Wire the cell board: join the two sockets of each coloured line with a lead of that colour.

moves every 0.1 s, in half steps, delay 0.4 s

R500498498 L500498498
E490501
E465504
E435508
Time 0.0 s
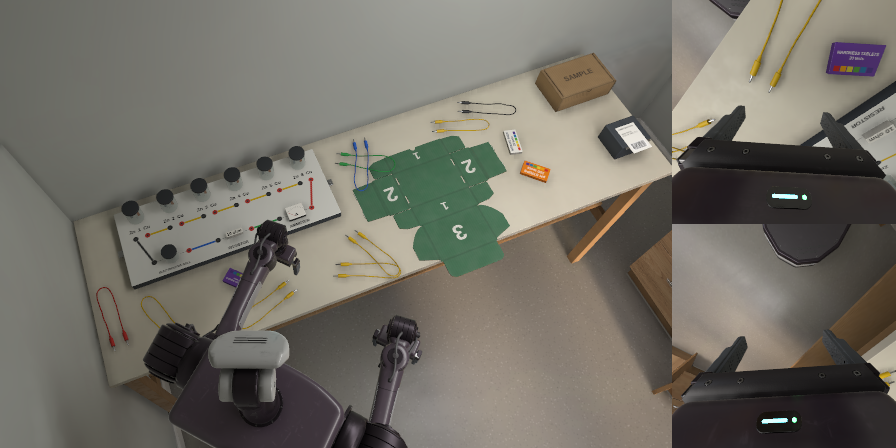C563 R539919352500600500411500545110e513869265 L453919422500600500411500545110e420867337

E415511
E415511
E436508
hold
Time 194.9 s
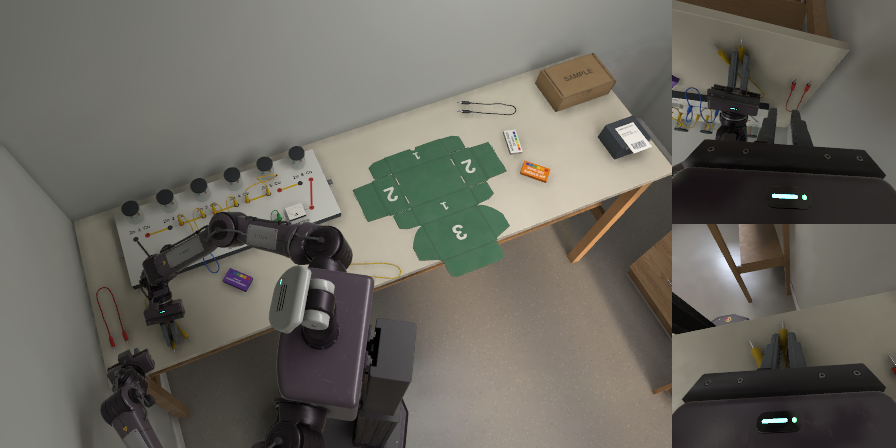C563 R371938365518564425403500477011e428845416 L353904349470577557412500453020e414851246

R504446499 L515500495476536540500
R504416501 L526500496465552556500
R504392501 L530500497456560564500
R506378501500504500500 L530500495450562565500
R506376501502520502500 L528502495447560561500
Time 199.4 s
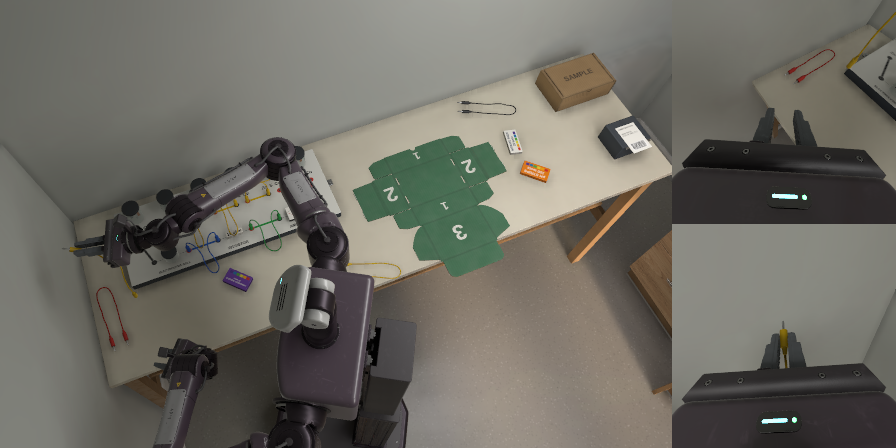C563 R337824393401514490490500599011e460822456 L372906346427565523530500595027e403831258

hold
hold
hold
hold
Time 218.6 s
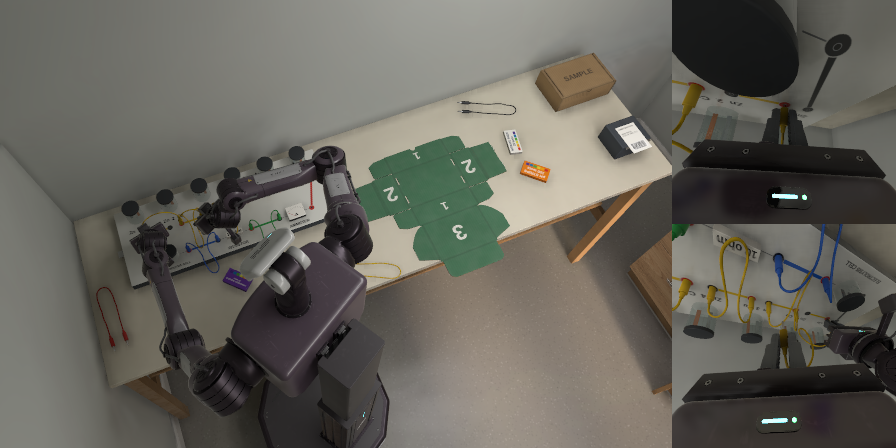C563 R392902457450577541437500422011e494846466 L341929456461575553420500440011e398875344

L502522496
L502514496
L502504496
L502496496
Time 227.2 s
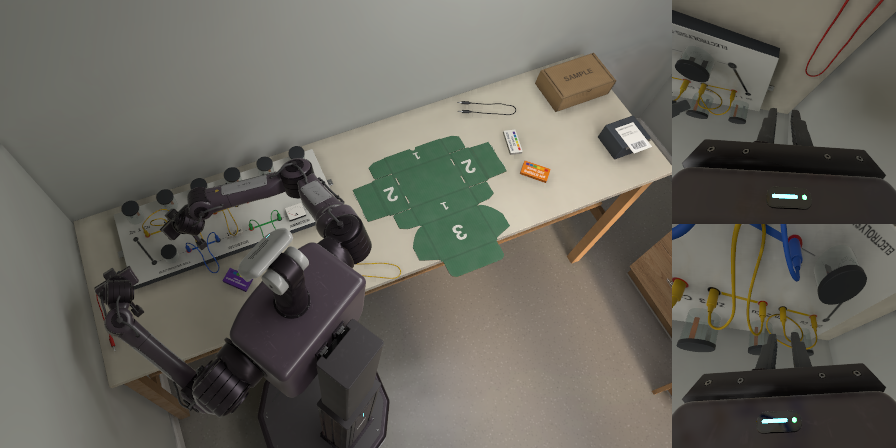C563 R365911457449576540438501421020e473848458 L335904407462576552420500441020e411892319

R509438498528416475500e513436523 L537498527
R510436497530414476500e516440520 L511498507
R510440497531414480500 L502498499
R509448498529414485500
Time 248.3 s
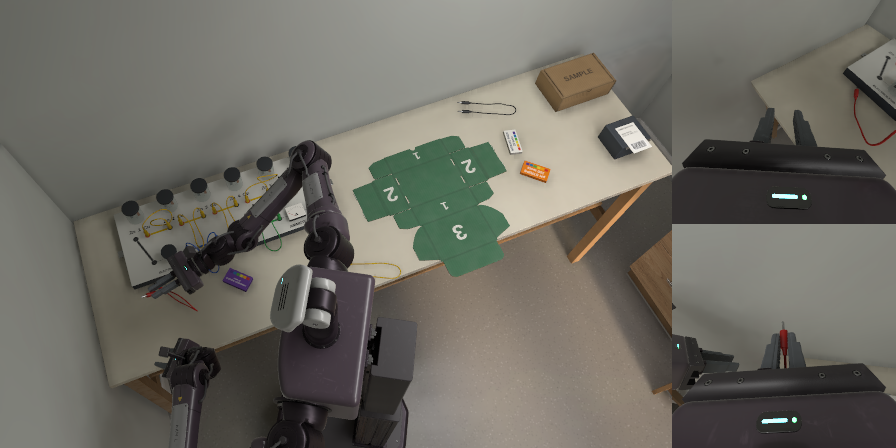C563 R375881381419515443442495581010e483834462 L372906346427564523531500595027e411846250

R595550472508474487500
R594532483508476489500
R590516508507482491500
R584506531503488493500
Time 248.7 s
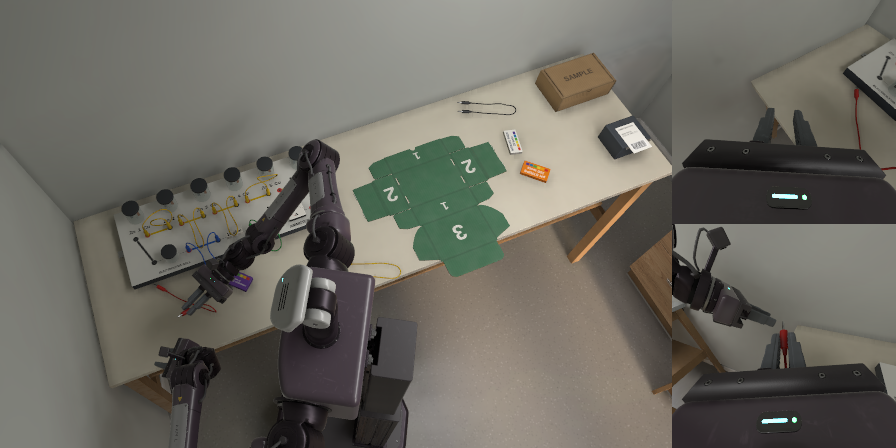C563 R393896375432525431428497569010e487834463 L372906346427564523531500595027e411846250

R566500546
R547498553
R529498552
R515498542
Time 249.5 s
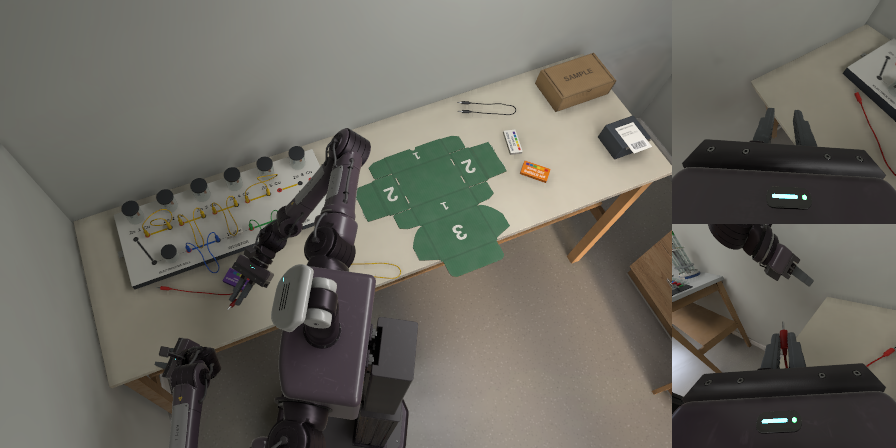C563 R423902387448534422417500556010e508821463 L372906346427564523531500595027e410846250

hold
hold
R466508505 L497498509502498500500
R423518514 L492498526504494497503
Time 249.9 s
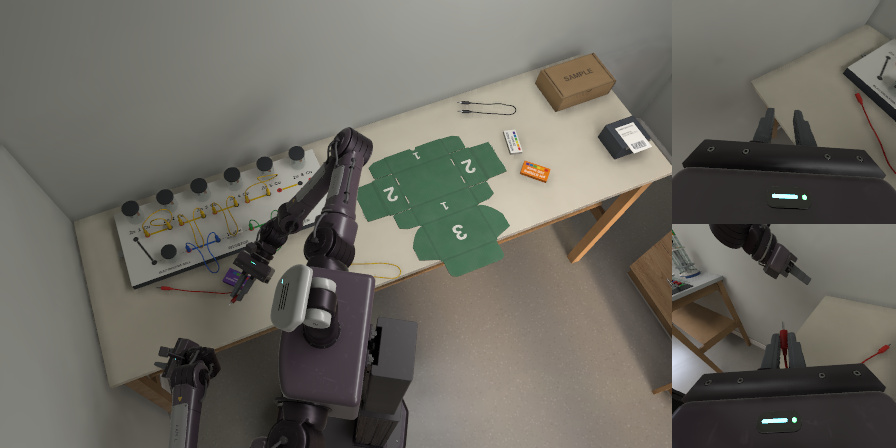C563 R423902388448534422417500556010e509821463 L372906346427564523531500595027e410846250

R367526530e402550508 L477502556505488495500
R325528543 L465502585505484495500
R335512543 L462500593507484493500
R378496536 L469498582507484495500
R443472523 L486494549506490497500
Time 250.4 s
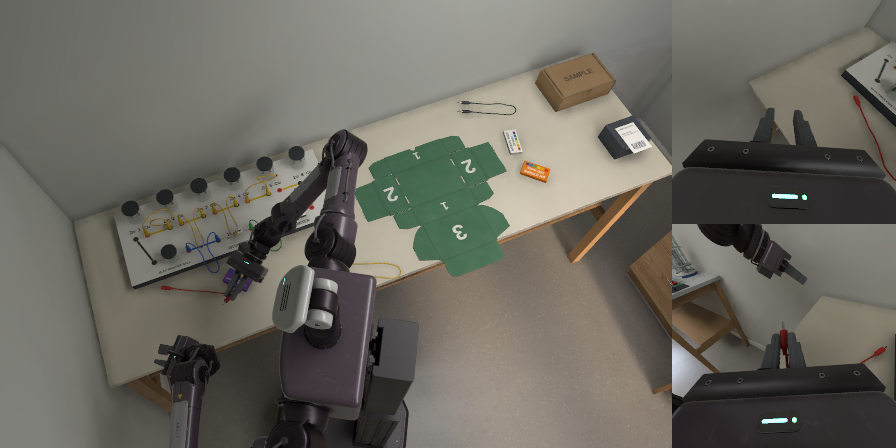C563 R411905391448534422417501556010e496828464 L371906351427565522528498596027e410851258

R496460511 L499494520504496499500
R514470502
R512486498
hold
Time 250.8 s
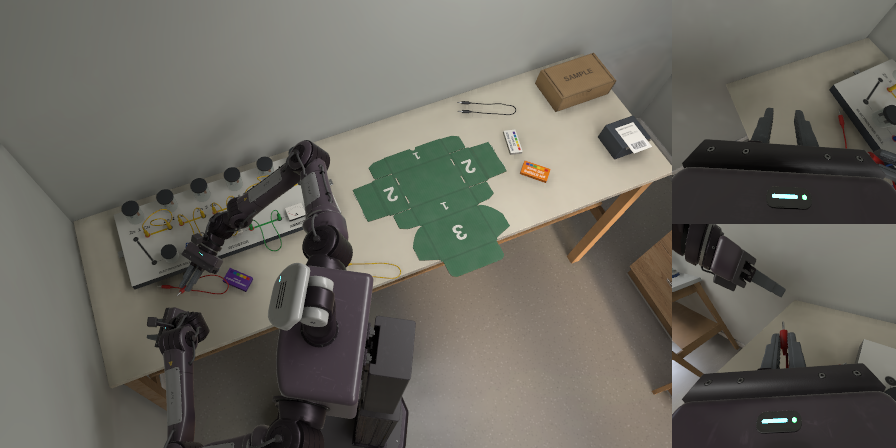C563 R380908400448534421417501555010e479834462 L362907369428567517516493598030e410857275

hold
hold
hold
hold
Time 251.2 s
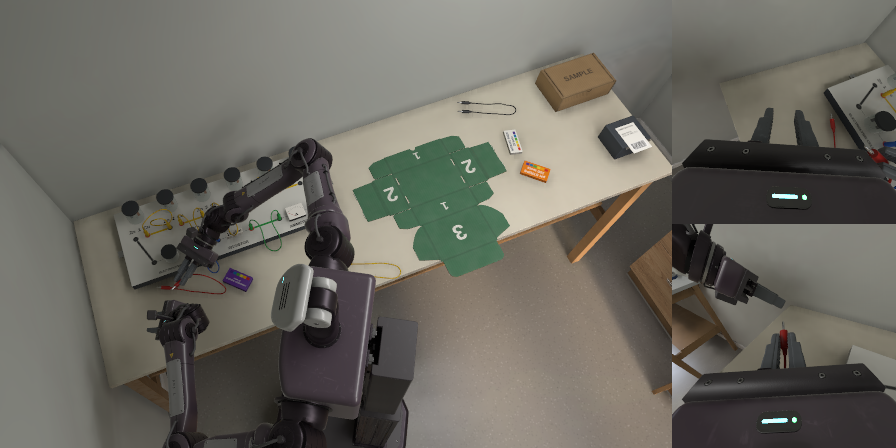C563 R380902401447534422417500556010e482832462 L363906371428567516515491599030e410857278

hold
R503496495
L502498498
hold
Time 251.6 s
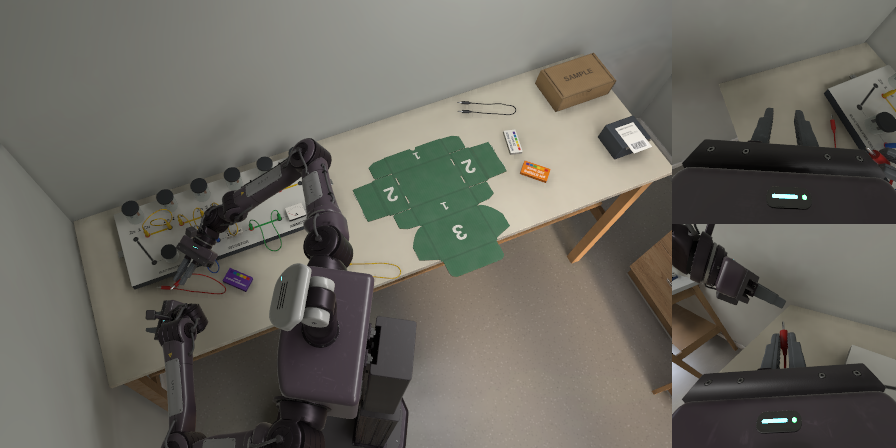C563 R380902401448534422417500556010e482832462 L362907372428567516515492599030e410857278

hold
B500500499
B500500490
B500500473
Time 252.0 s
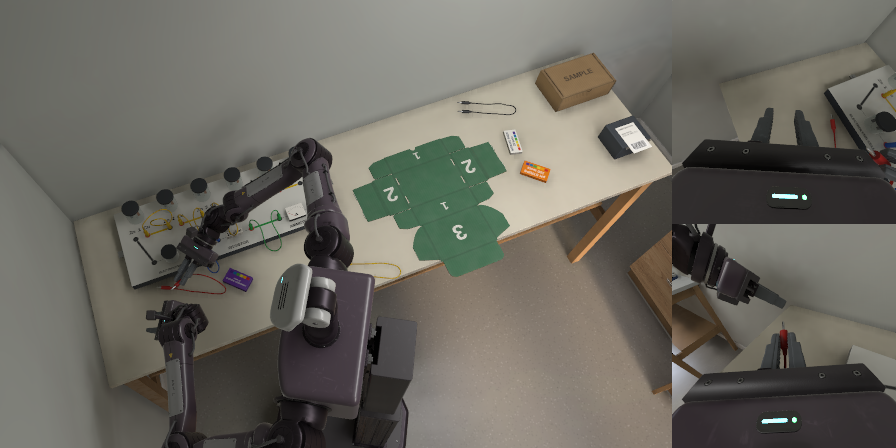C563 R380902401448534422417500556010e482832462 L362906372428567516515492599030e410857278

L504498497 B500500456
B500500445
B500501441
B500501445
B501500456
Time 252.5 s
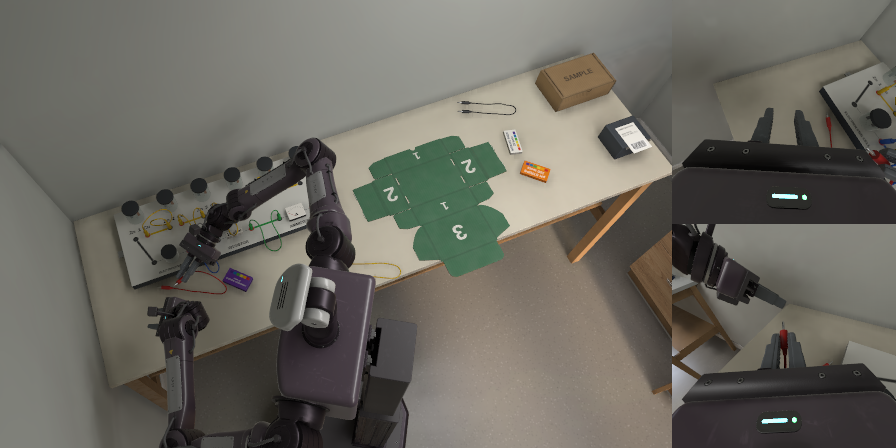C563 R384902407443534425420500560010e492832464 L365906379429567521520491598030e406857285

B501500473
hold
hold
hold
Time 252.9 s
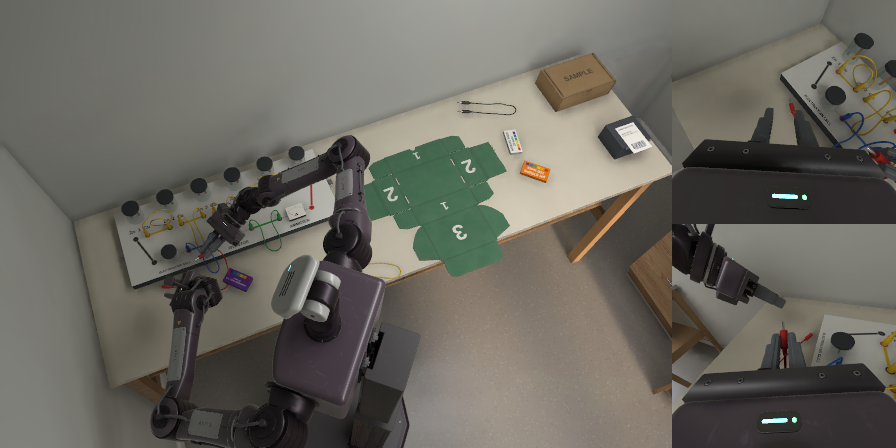C563 R399902427431534436432500573010e514832463 L376906402434567532537492593030e400858301

hold
hold
hold
hold
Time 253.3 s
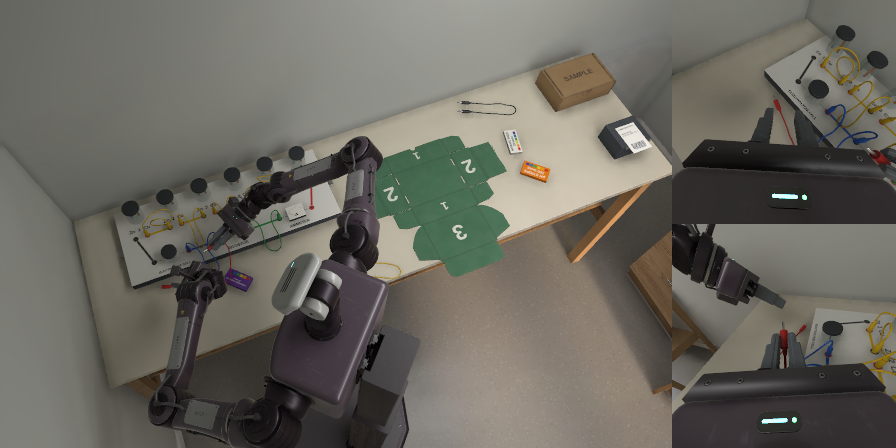C563 R401902430429534438434500575010e516832463 L377907405435567534539492592030e399857303

hold
L501502497496490506500
L502510499491482510500
L505528502491484509500
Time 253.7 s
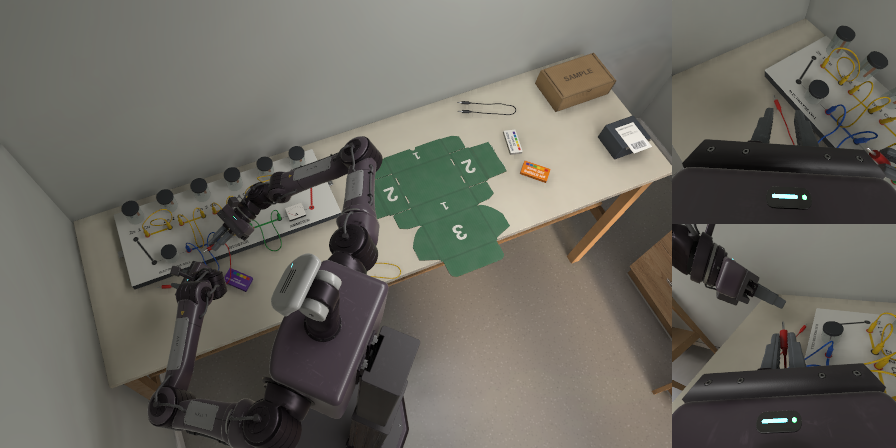C563 R402902430429534438434500575010e516832463 L377906406435567534539492592030e399858303

L503544503494490507500
L501558502497494503500
L500562500
L500556500
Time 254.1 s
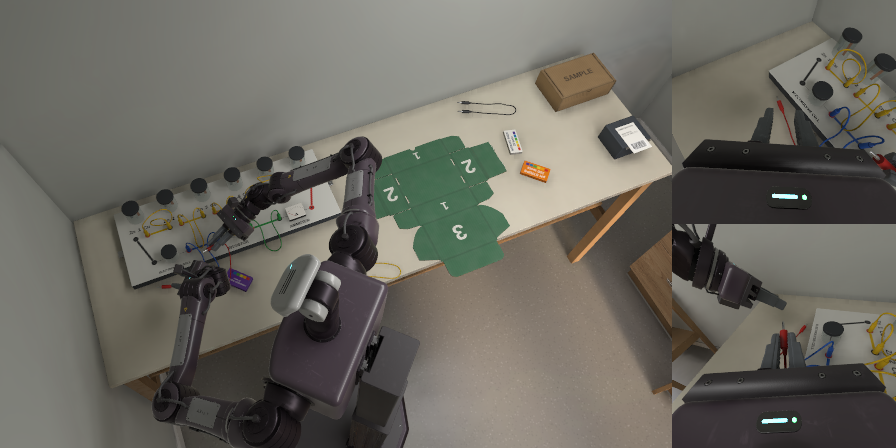C563 R402902430429534438434500575010e516832463 L377908406430566527533496594030e402860307

L503542501
L503524501
L502508499
hold
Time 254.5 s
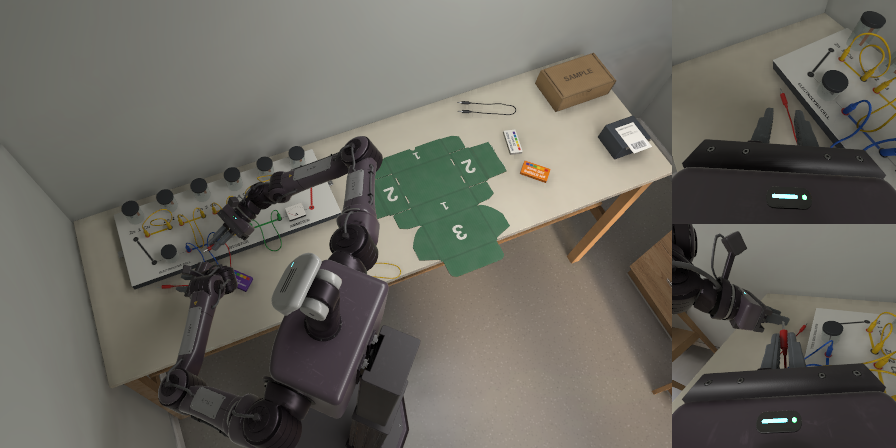C563 R402902430429534438434500575010e516832463 L377922407427565521528500596030e404859314

L503498497
hold
hold
hold
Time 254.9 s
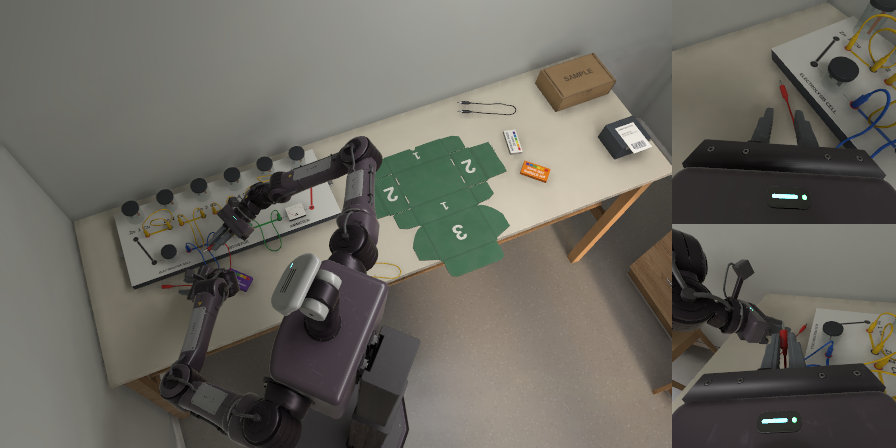C563 R402902430429534438434500575010e516832463 L377927408427565522528500596030e404859315

hold
L501500497
L500500500
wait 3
L497500497
L490504498
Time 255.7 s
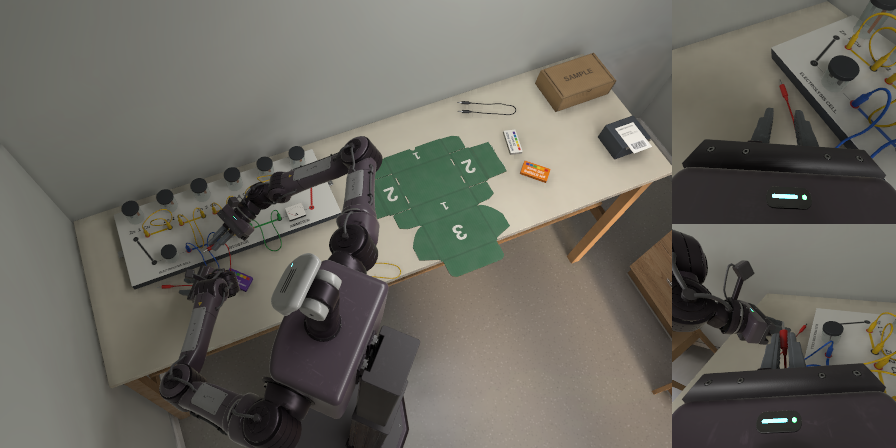C563 R402902430429534438434500575010e516832463 L377927408427565522528500596030e404859315

L476514504
L460522509
L453528512
L451532513
L452530510
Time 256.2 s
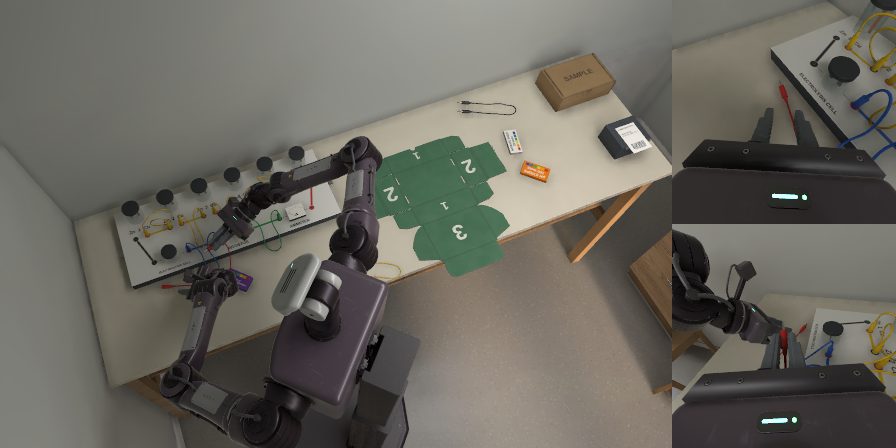C563 R402902430429534438434500575010e516832463 L375928408427565522528500596030e405858317

L460522509
L477512503
L491504500
L498500496
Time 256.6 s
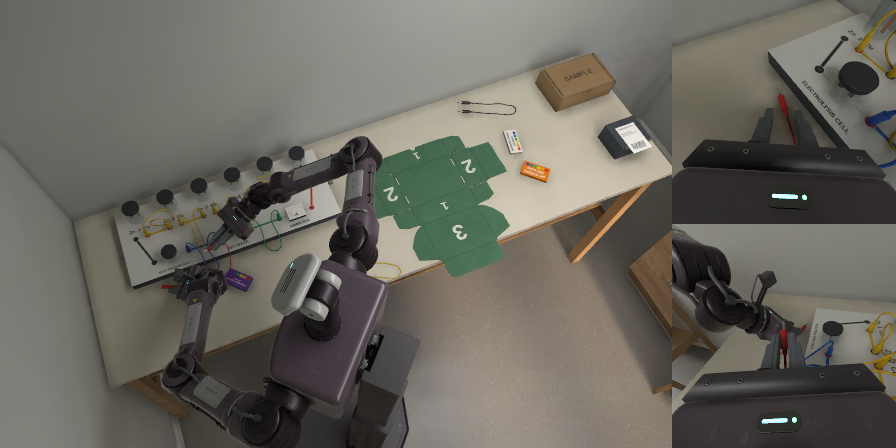C563 R402902430429534438434500575010e516832463 L366934411427565521528500596030e406856321

hold
L500498496501500502470
L501498497
hold
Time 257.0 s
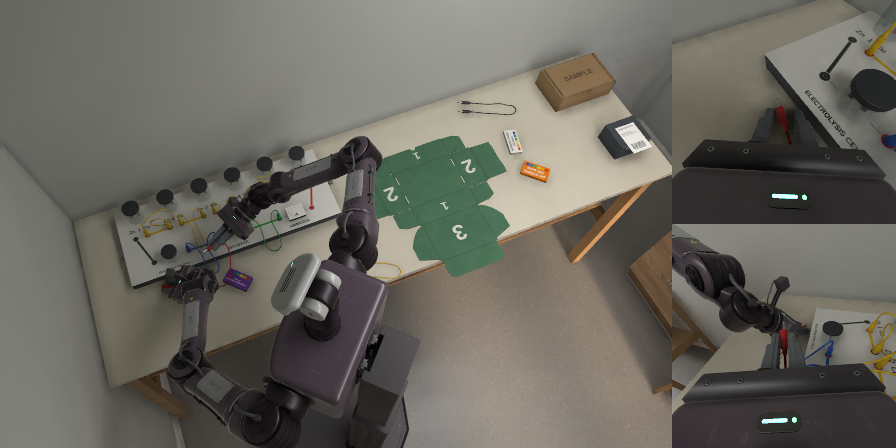C563 R402902430429534438434500575010e516832463 L360938413427565522528500596030e409856325

hold
hold
hold
hold
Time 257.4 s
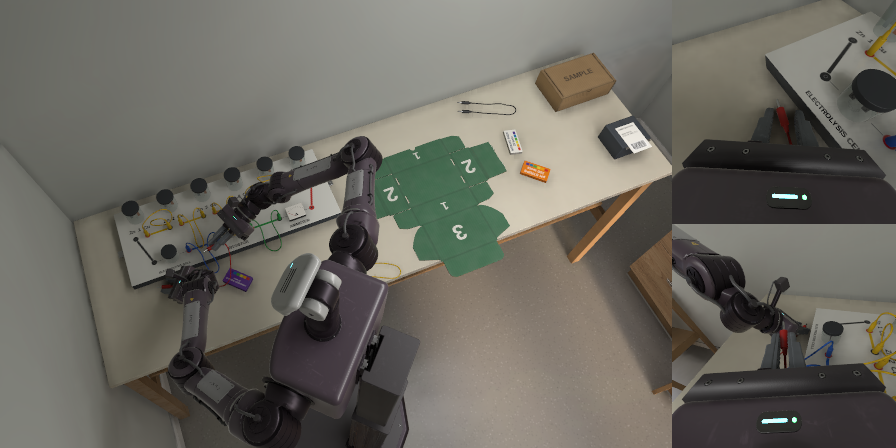C563 R402902430429534438434500575010e516832463 L360938413426564522528500596019e409857325

hold
L503486497
L503470497
L500440496
R501498497498502496500 L500420496502498499500
R499496494489512485500 L496422495513490494500
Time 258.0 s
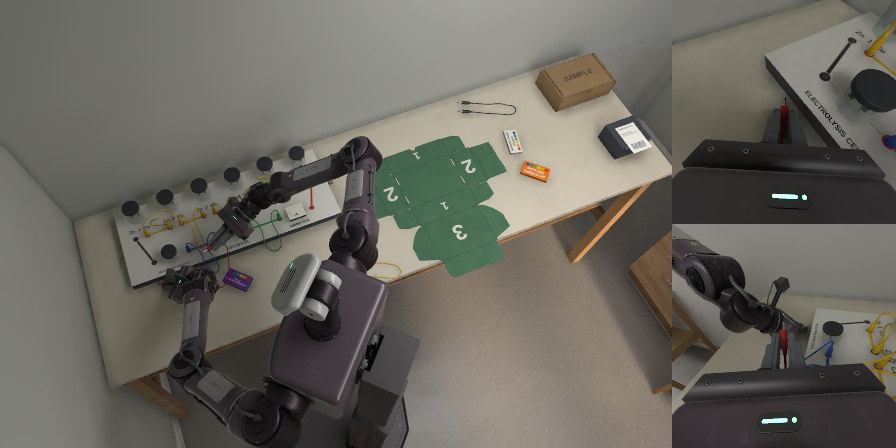C563 R402902430429534438434500575010e516832463 L360938413426564522528500596011e408856324

R497494493478524470500 L493438494524482489500
R491496489464538455500 L487458490537470484500
R487494486451550443500 L483474490550460480500
R486494484445558441500 L480478489554458478500
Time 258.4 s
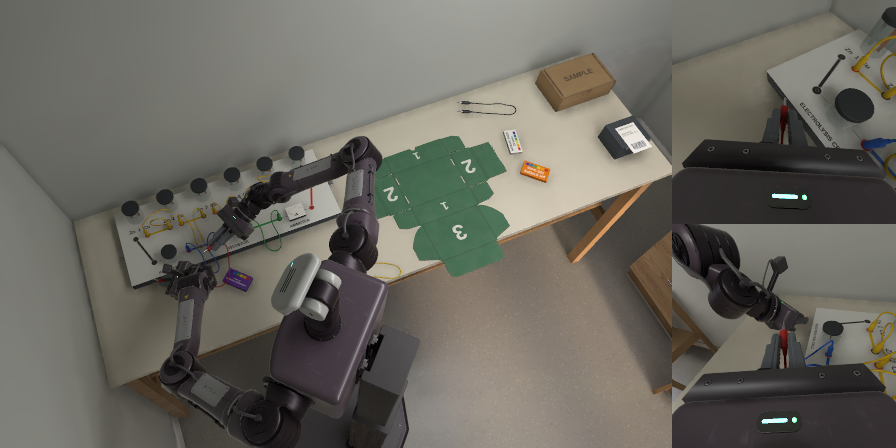C563 R402902430429535439436504576010e517832463 L360924413427564522527498596011e403853319

R486492484446560443500 L479478487553458476500
R486492484444564448500 L479478487552456475500
R486492484443568451500 L480478489552456475500
R486494484443570455500 L481478491550454475500
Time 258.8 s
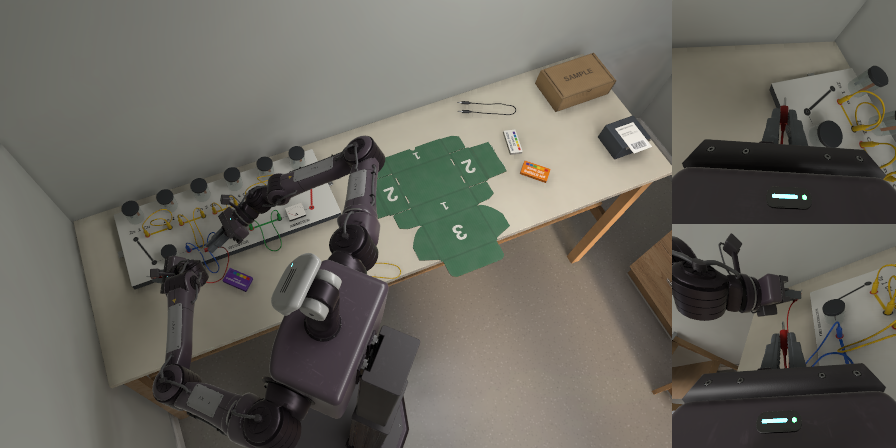C563 R399901428426544450471547583010e518831463 L356916412430567524500465594011e401857311

R486494484444572459500e470502502 L480478489549454474500
R486494484444574464500 L480478489549454472500
R485492485444576468500 L479478487549454472500
R486494484444580472500 L480478489547454472500
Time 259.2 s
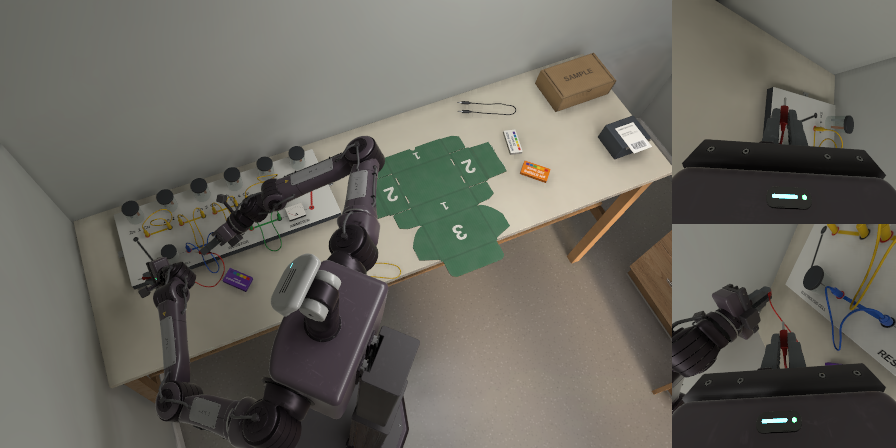C563 R396900425424556466533578553010e517832463 L351911410434570529461436566011e404863306

R486494484446582476500 L480478489544452471500
R486492484445582481500 L482476488544452471500
R485492485447584484500e438516495 L480478489546452471500
R486494482449586490500e429518488 L480478489545452469500
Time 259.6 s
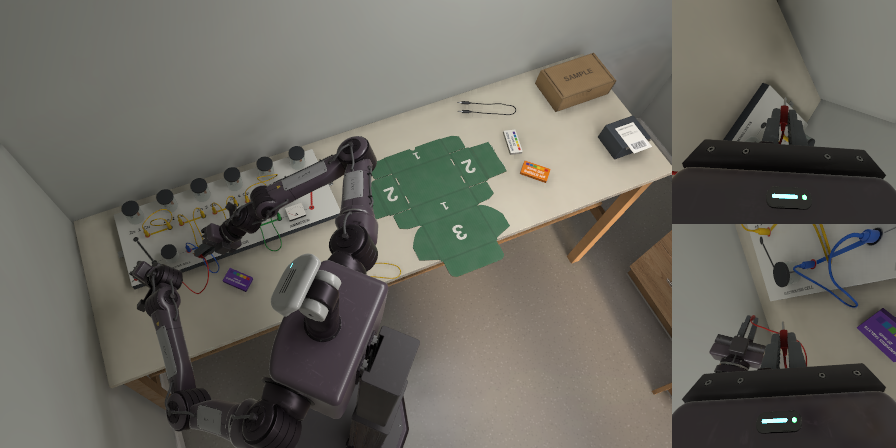C563 R392899422426565484567573488010e510834463 L346907408439572533430432520011e409870304

R486494484449588494500e428524482 L480478489543452468500
R486494484452588500500e425528474 L480478489541452469500
R486492484455586503500e420530468 L482478488537454470500
R488494488460578505500e427532465 L484480489533458472500
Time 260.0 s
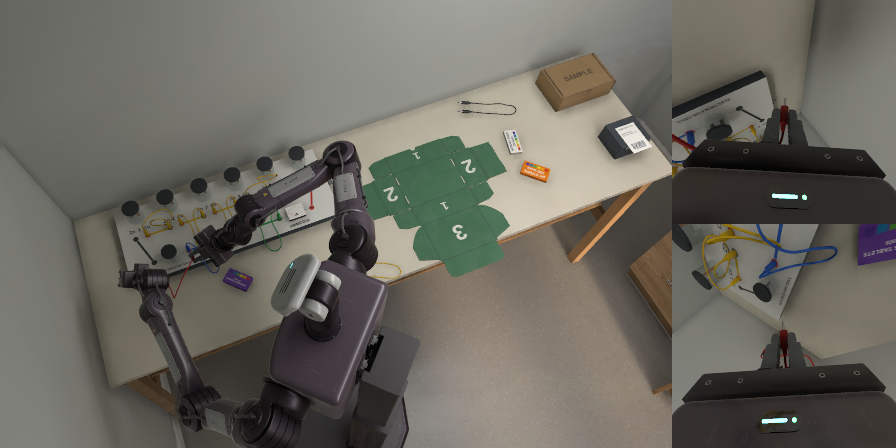C563 R389898419430572502546546424010e497837462 L341902406443574536418452470011e415876307

R491496489468568508500e436526465 L488486492527466477500
R497496493481544506500 L496490495516480486500
R502496495492518501500 L500494496
L501496497500498500500
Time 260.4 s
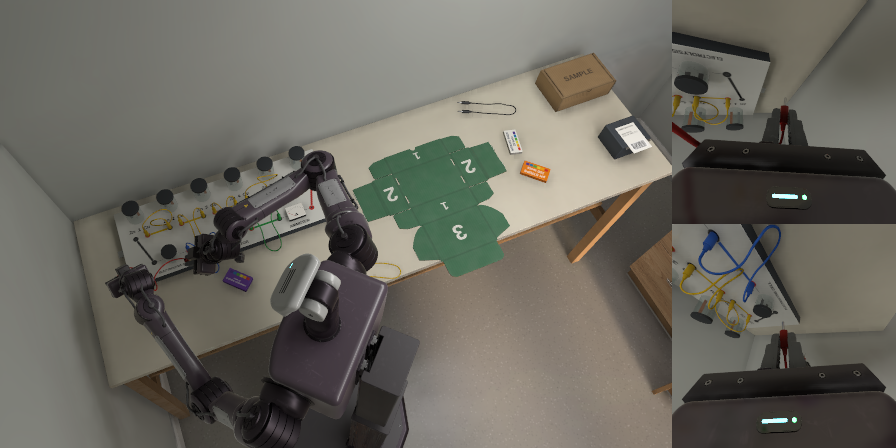C563 R385896416437575519486513402010e481844455 L337898404448576539428487432011e421877313

hold
hold
hold
R501498497500502500500
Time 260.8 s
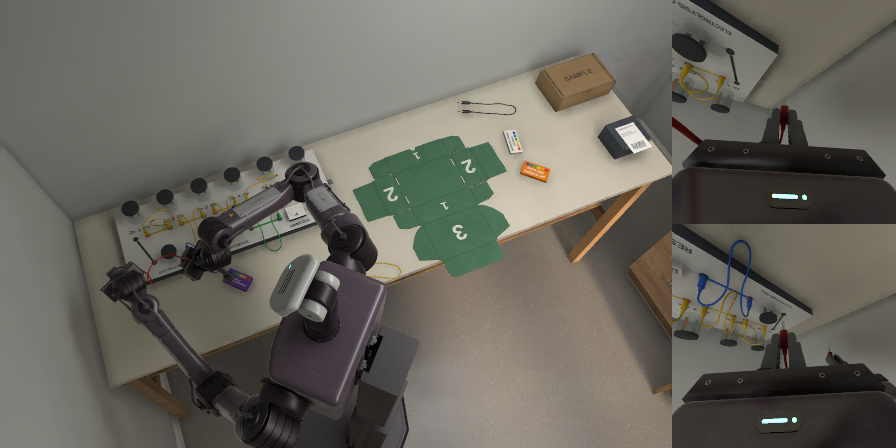C563 R384896415441577526460501408010e476846452 L335896403450577541437500422011e422877315

R501498497
B498498497
B491490488
B481480475
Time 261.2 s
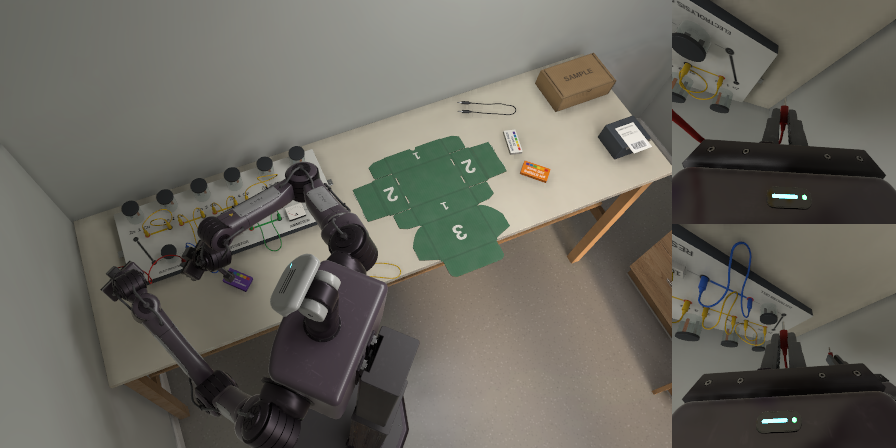C563 R384896415441577526460500408011e476846452 L335896403450577540438500422011e421877315

B472470462
B465463452
B461460448
B461460449
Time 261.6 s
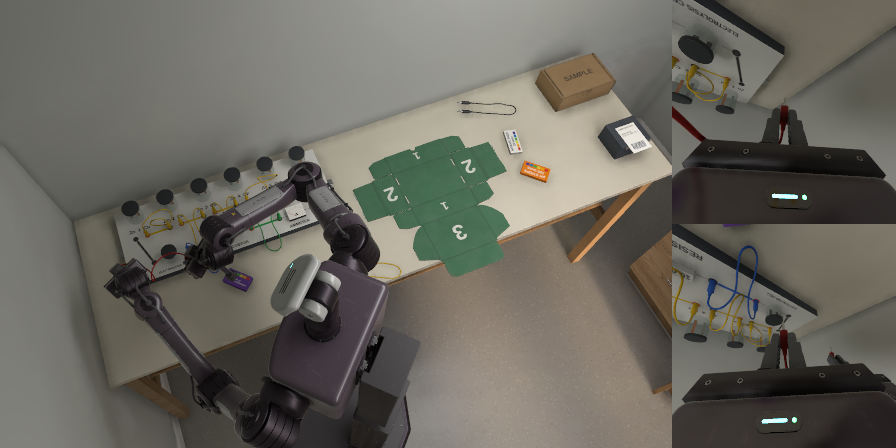C563 R391897420443577529456501410011e485846455 L341897411452577542435501424011e426877320

B466464454
B473472463
B482482475
B491491488
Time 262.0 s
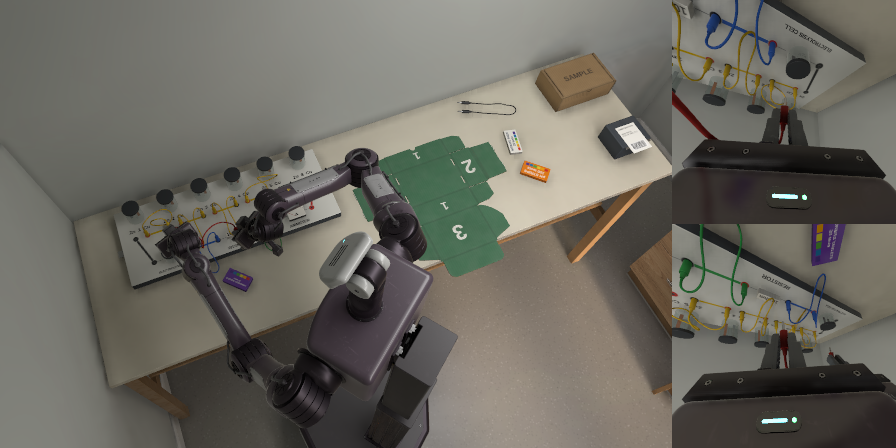C563 R427896444447577536444500417011e517846463 L376896441457577548425499434011e442877336

B496493492
B493485484
B486472470
B479460458
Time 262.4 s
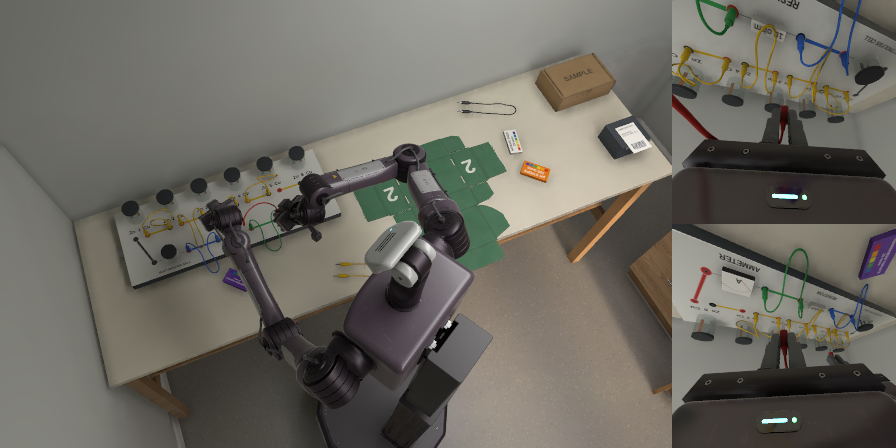C563 R453896456450576541436500423011e550846466 L403896458462577552419499442011e461877350

L528488507500500503500 B475452450
B473450447
B474452450
B478459457
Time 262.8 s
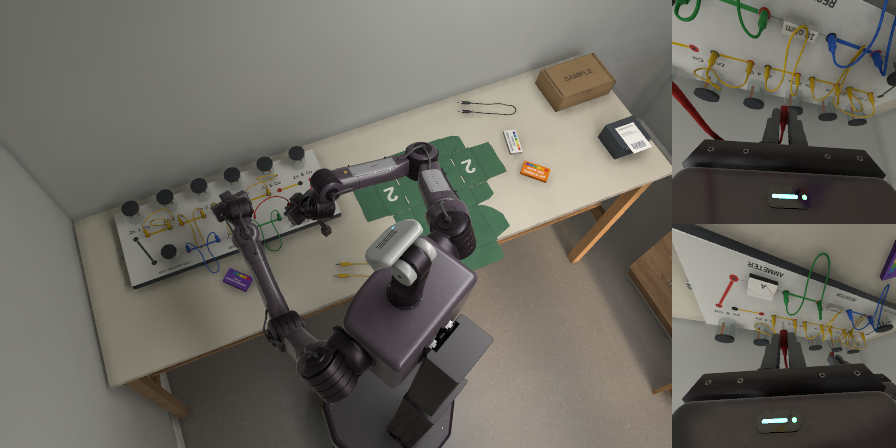C563 R472897467455577546430501429011e573846470 L421897473468577555414501449011e473877361

B483469467
B490482479
B496494492
hold
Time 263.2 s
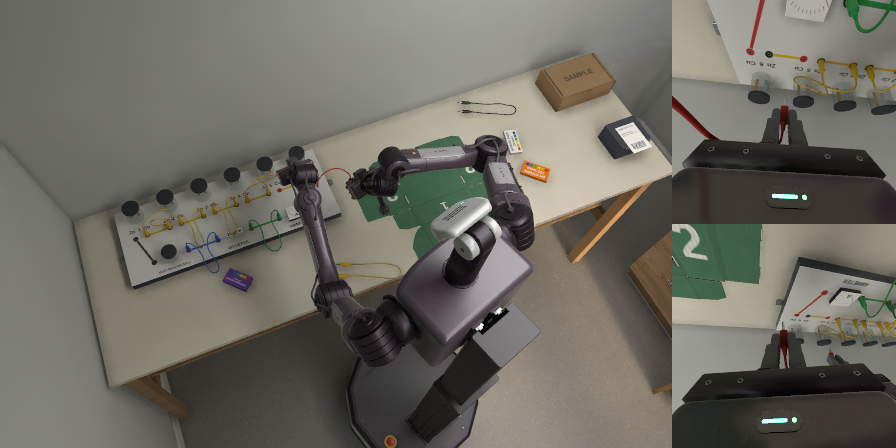C563 R518896486461577551420500440011e614846472 L469896500476577560407499463011e500877380

hold
hold
hold
hold
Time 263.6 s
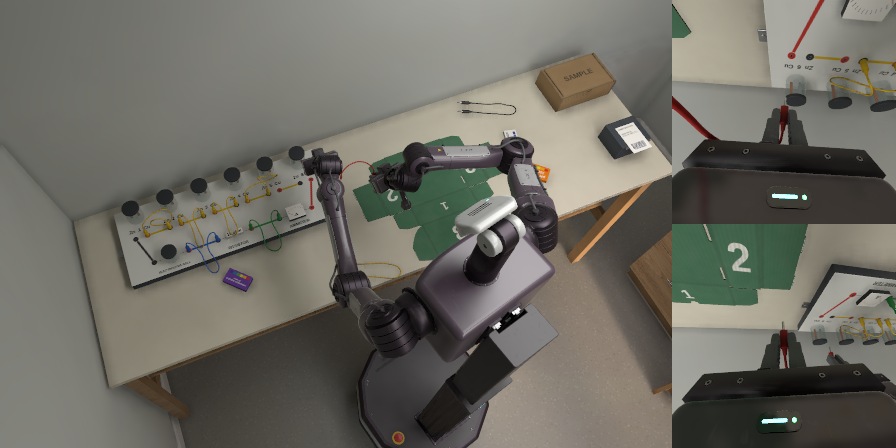C563 R527896488464577553418500443011e623846471 L479896504478577561406500466011e506877383

hold
hold
hold
hold
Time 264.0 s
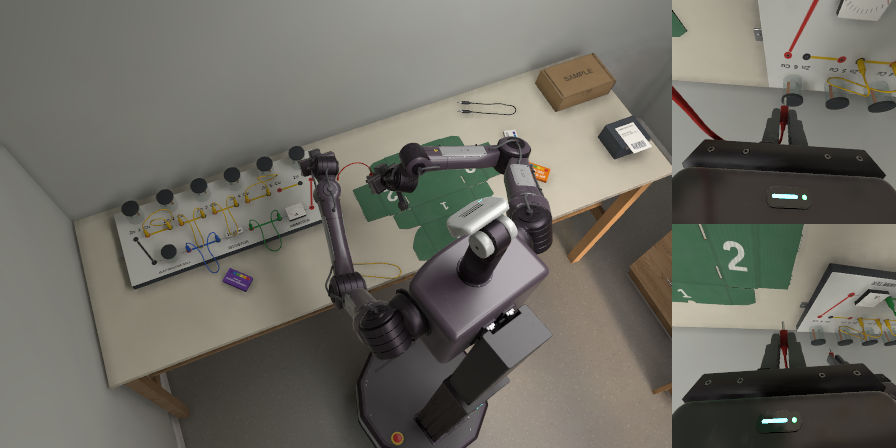C563 R527896488464577553418500443011e624846471 L479896504478576561406500466011e506877383

hold
hold
L502502497500496500500
L499510497500494500500
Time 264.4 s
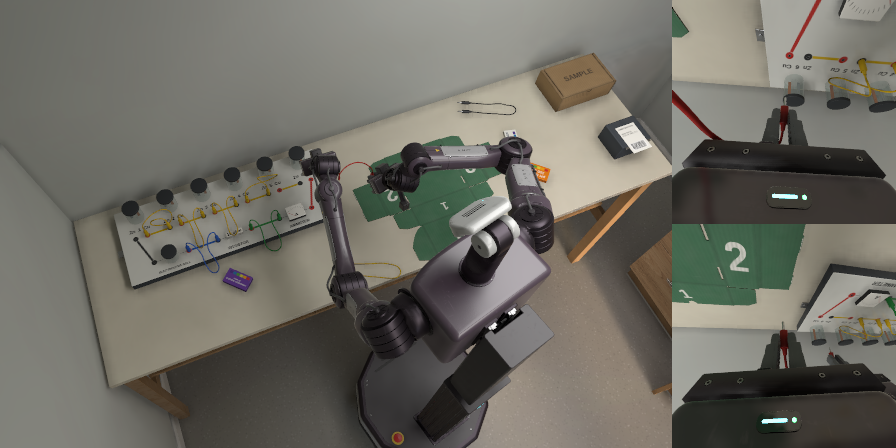C563 R526896488464577553418500443011e624846471 L479896504478577561406500466011e506877383

L494526501
L492544504
L493558507
L493564507
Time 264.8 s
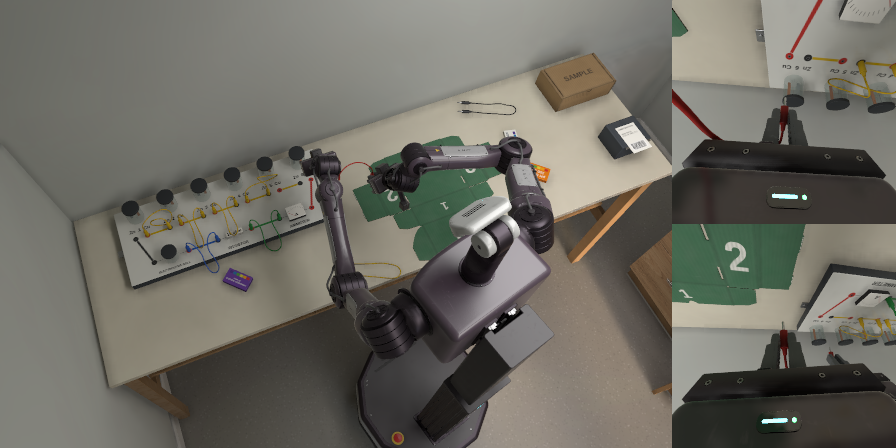C563 R527896488464577553418500443011e624846471 L479898504477577560407500464011e506877383

L493566507
L494560505
L493544503
L494528501
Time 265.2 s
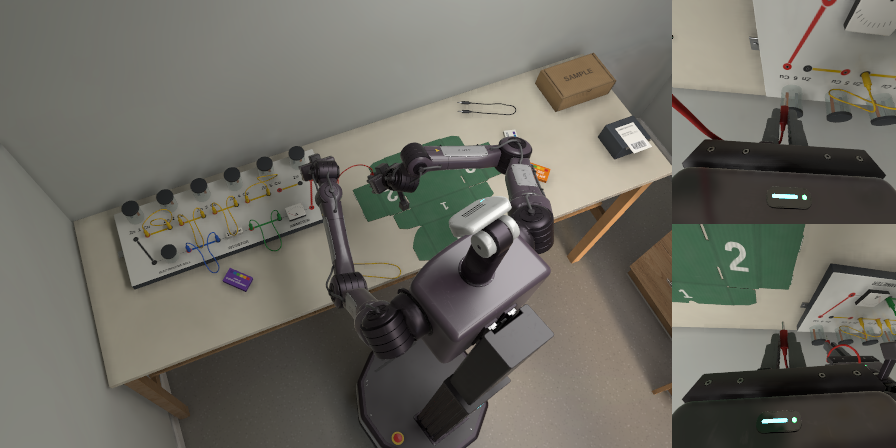C563 R527896488464577553418500443011e624846471 L477910506477577560407500464011e506877384

L498512499
hold
L501498496
hold
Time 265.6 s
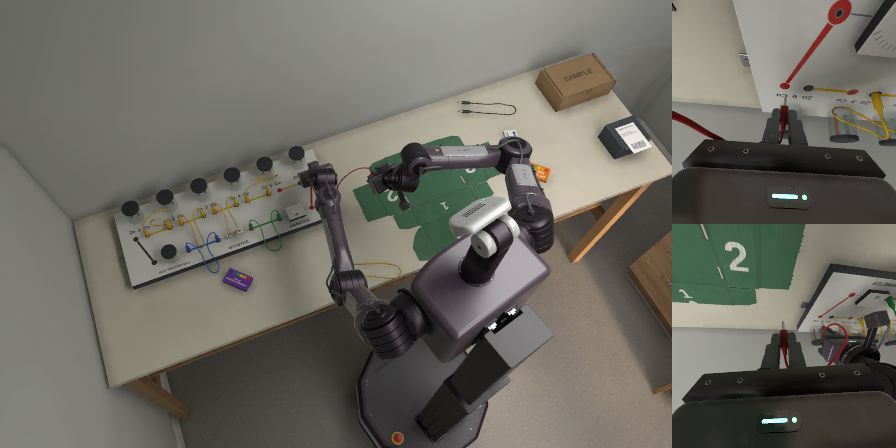C563 R527896488464577553418500443011e624846471 L476920508477577560407500464011e506876385

hold
L501500496
L502504497
L503510495
L503512495
L501516496
L499514497
